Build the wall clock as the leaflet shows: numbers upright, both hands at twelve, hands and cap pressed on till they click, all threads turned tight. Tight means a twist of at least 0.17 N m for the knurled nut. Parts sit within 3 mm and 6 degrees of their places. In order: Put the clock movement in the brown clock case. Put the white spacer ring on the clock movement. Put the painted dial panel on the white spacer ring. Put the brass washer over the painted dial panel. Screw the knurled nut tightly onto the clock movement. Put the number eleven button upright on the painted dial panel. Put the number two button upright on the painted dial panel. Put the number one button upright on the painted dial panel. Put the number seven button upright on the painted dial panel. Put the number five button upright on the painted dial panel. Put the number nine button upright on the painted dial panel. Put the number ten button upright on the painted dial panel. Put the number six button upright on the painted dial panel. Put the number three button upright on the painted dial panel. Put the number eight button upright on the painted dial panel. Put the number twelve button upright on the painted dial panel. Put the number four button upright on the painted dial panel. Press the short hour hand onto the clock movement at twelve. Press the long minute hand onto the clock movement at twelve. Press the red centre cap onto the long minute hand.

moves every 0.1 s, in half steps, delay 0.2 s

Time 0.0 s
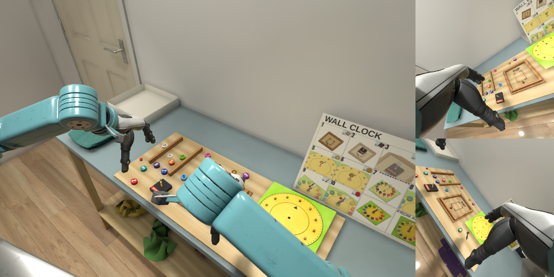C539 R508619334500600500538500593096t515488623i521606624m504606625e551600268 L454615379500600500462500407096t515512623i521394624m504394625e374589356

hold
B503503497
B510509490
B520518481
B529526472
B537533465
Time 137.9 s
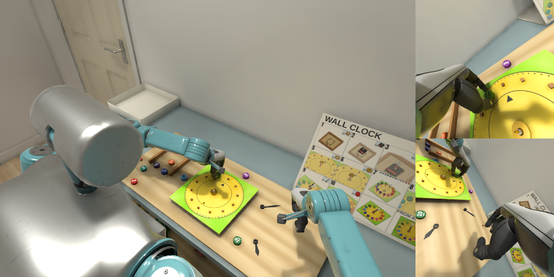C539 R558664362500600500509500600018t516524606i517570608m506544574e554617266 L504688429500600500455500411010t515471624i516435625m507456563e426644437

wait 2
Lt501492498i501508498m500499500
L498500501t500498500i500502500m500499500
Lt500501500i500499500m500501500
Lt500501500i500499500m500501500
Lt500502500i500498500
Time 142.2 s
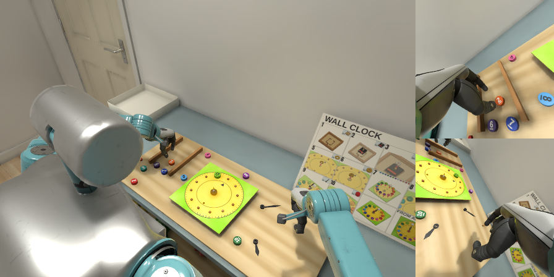C539 R558664362500600500509500600038t518512619i515587623m506544574e554617266 L456681455501600500459501409018t515476624i515430625m507457574e373636445

Rt498494499
hold
hold
hold
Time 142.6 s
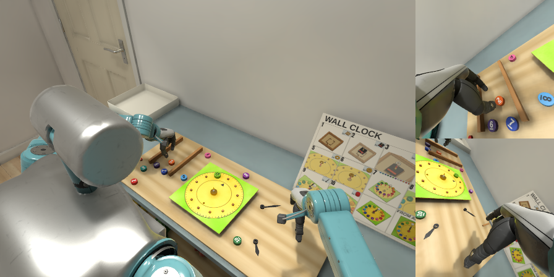C539 R558664362500600500509500600071t516488623i515605624m506544574e554617266 L456681455501600500459501409018t515476624i515430625m507457574e373636445

hold
Rt500503501i500491502 L501514502t500502500i500498500
Rt500509502i500485502 L502530503498500501500
Rt500511501i500484501 L502544503
Rt500512500i500488500 L501548502
Rt500510500i500489500 L500542500500502500500
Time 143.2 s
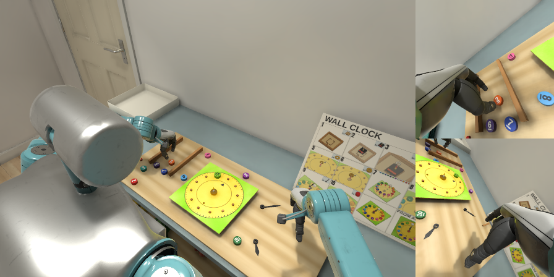C539 R558664362500600500509500600064t516491624i515597626m506544574e554617266 L456684455500600500459500409020t515477624i515429625m507457574e373637445

Rt500511500i500488500 L500532500
Rt500512500i500488500 L500522500
Rt500510500i500495500 L500514500
Rt500510500i500495500
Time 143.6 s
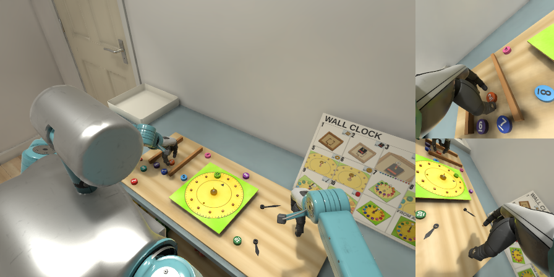C539 R558664362500600500509500600042t516505625i516581626m506544574e554617266 L456693455500600500459500409020t515478624i515428625m507457574e373641444

Rt500505500i500499500
Rt500501499i500494499
Rt500501500i500498500
Ri500499500
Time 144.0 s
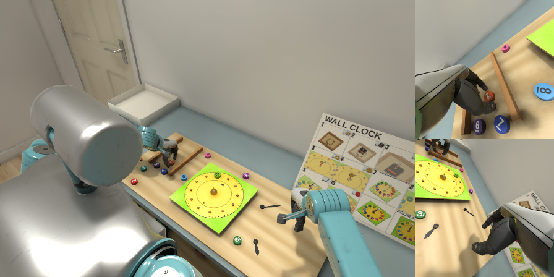C539 R558664362500600500509500600026t515517625i516573626m506544574e554617266 L456694455500600500459500409020t515478624i515428625m507457574e373642444

R499500498t500506499i500496499m500500499 Lt500498500i500502500
R498502491500494500500t500504500i499500500m500500501 Lt500492500i500507500
R496506478500488500500t500504500i500497500m500499500 Lt500499500i500501500
R492512463500478500500t500500501i500502501m500500501 Lt500495499i500505499m500500499
R488518449500468500500 Lt500498500i500503500m500500501
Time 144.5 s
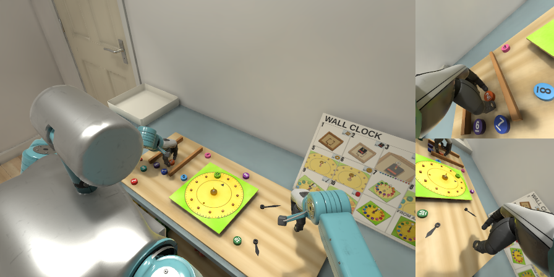C539 R557664361500600500506500600020t516521624i515570625m506544574e553617265 L456694455500600500459500409015t515474624i515432625m507457574e373642444

R483526432498458501500
R479534417498450501500 Lt500502500i500499500
R479538410500446500500 Lt500497499i500503499m500500499
R478542413500448500500e461520457 Lt501492498i501508498m500500497
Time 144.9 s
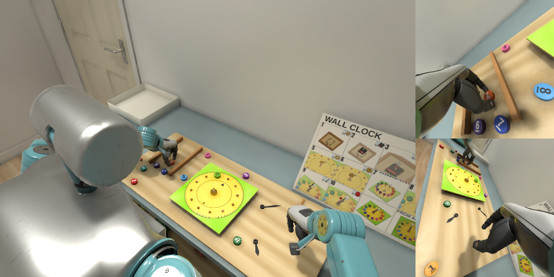C539 R554669348500600500480500598021t516521625i516571626m506544574e549620256 L456694455500600500459500409012t515473624i515434625m507457574e373642444

R482542428498456501500e474520470 L500490500t501487497i501512497e502490503
R487538447498466501500 L503476498m500500497
R493530468498480501500 L516466488501502502500m500500497
R496524485497490500500 L535462473501504502500i502511497m500500497
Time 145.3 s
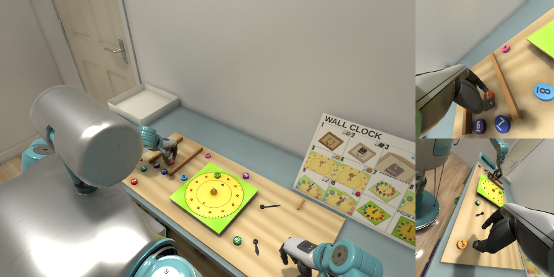C539 R550677332500600501448499585021t516521625i516571626m506544574e541624247 L457693455500600500459500409010t515471624i515435625m507457572e373641444

R501514494 L563464451500510500500m500500497
L585466434500514500500m500500497e597504511
L595470424500514500500e612502504
L600476423500514500500m500500497e618502495
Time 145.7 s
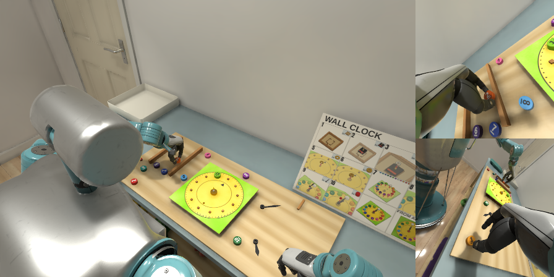C539 R550682328500600500442500581021t516521625i516571626m506544574e540625246 L466685448500600500454500411010t515471624i516436625m507457568e381640446

L600480420500514500500e617502485
L598484421500516500500e613502476
L598488421499516498500m500499498e608498467
L598492421500514497500e605498459
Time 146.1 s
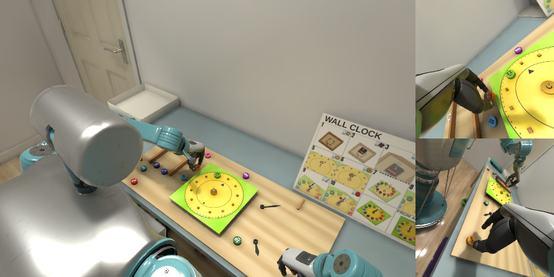C539 R550682328500600500442501581021t516521625i516571626m506544574e540625246 L487680431499600500445500417010t515471624i516436625m507457565e406641445

L601496422500514497500e602496452
L598502424500516500500
L581508435502514499500
L564516448500510497500
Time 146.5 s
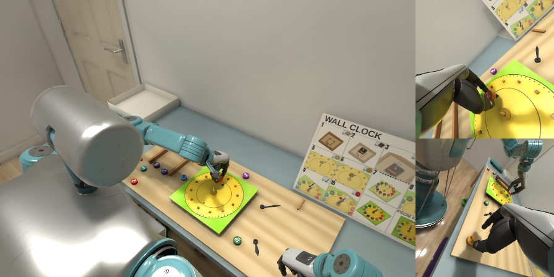C539 R550682328500600500442501581021t516521625i516571626m506544574e540625246 L509679414500600500436500423010t515471624i516436625m507456563e429640437

L540522469
L522520486499504498500
L506512495
hold
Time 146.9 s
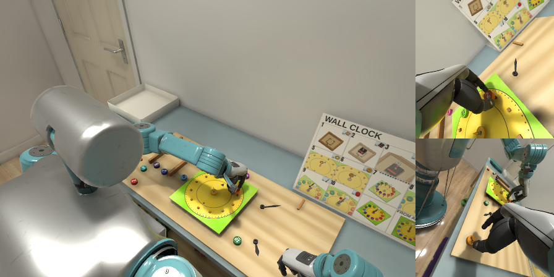C539 R550682328500600500442501581021t516521625i516571626m506544574e540625246 L521682405500600500432500427010t515471624i516436625m507456563e442641427

hold
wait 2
L500502500500502500500
L500506500500508500500
L500510500500510500500
